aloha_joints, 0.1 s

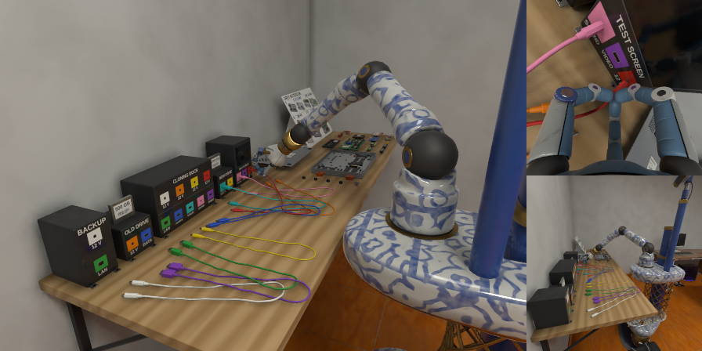R joints 59 60 34 85 43 8 -32, 666 -314 40, 74 0 -67, 35 -85 39, 4, tips 0 -10 134, 8 5 132, -8 6 134. Torso joints 495. Base. Camera 42 841 494, 43 -83 -34, -89 -45 -4
[1.033, 1.047, 0.595, 1.480, 0.746, 0.143, -0.559, 0.03, 0.000, -0.010, 0.134, 0.008, 0.005, 0.132, -0.008, 0.006, 0.134, 0.495, 0.000, 0.000, 0.000]

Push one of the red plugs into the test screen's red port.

[1.025, 1.057, 0.587, 1.463, 0.744, 0.149, -0.557, 0.01, 0.000, -0.007, 0.132, 0.008, 0.004, 0.132, -0.006, 0.004, 0.132, 0.495, 0.000, 0.000, 0.000]
